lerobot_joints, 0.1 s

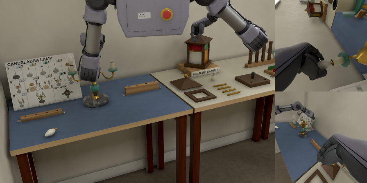R joints 4 47 129 83 -83 -6, 394 -256 376, -21 25 -94, 66 75 5, 0, tips 15 41 124, 21 52 125, 5 49 125, -12 41 60, -27 39 55. L joints 0 13 112 14 -48 -67, 555 355 293, 65 51 -57, -61 79 1, 28, tips 14 -25 124, 22 -68 125, 5 -67 125, -12 -43 56, -28 -40 50. Torso joints 710. Base. Camera -1339 68 831, 92 1 -40, -1 -100 -5
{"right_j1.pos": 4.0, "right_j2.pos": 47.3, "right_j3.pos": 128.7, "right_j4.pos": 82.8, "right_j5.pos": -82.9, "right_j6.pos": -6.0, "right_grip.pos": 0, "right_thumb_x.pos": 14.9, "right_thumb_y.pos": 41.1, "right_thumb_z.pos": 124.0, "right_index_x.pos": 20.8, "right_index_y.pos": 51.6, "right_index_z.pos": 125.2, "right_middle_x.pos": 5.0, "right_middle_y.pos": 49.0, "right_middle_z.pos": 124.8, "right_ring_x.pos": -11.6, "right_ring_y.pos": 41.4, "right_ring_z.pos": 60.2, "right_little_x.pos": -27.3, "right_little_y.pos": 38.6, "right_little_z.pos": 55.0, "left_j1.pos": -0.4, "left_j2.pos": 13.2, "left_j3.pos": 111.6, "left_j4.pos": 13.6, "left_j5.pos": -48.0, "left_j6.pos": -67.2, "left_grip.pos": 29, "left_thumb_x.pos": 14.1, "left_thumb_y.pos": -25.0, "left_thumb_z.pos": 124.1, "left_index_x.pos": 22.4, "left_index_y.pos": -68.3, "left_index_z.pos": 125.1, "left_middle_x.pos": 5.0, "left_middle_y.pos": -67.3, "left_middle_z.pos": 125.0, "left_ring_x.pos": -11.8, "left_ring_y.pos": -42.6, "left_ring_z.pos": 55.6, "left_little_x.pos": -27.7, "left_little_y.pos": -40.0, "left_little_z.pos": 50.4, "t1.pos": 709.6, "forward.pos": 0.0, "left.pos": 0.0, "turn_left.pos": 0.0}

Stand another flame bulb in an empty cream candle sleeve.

{"right_j1.pos": 4.0, "right_j2.pos": 47.4, "right_j3.pos": 128.7, "right_j4.pos": 82.8, "right_j5.pos": -82.9, "right_j6.pos": -6.0, "right_grip.pos": 0, "right_thumb_x.pos": 15.8, "right_thumb_y.pos": 45.1, "right_thumb_z.pos": 122.9, "right_index_x.pos": 20.8, "right_index_y.pos": 49.3, "right_index_z.pos": 124.5, "right_middle_x.pos": 5.0, "right_middle_y.pos": 48.7, "right_middle_z.pos": 123.9, "right_ring_x.pos": -11.5, "right_ring_y.pos": 41.4, "right_ring_z.pos": 60.3, "right_little_x.pos": -27.3, "right_little_y.pos": 38.6, "right_little_z.pos": 55.1, "left_j1.pos": 2.9, "left_j2.pos": 13.1, "left_j3.pos": 111.5, "left_j4.pos": 13.2, "left_j5.pos": -56.4, "left_j6.pos": -59.7, "left_grip.pos": 29, "left_thumb_x.pos": 14.3, "left_thumb_y.pos": -25.2, "left_thumb_z.pos": 124.0, "left_index_x.pos": 22.3, "left_index_y.pos": -68.5, "left_index_z.pos": 125.1, "left_middle_x.pos": 5.0, "left_middle_y.pos": -68.3, "left_middle_z.pos": 125.0, "left_ring_x.pos": -11.5, "left_ring_y.pos": -41.8, "left_ring_z.pos": 56.3, "left_little_x.pos": -27.3, "left_little_y.pos": -39.3, "left_little_z.pos": 50.9, "t1.pos": 709.6, "forward.pos": 0.0, "left.pos": 0.0, "turn_left.pos": 0.0}
